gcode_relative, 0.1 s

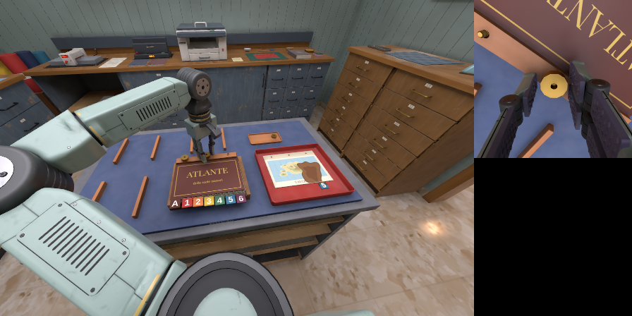R 672 30 951, 0 0 -100, -59 81 0, 33. Base. Camera 236 -13 1350, 70 -11 -71, -16 -99 0

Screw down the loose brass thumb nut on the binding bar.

G91 G1 X-0.3 Y0.0 Z-0.6 A0.0 B0.0 C12.8 S33.1
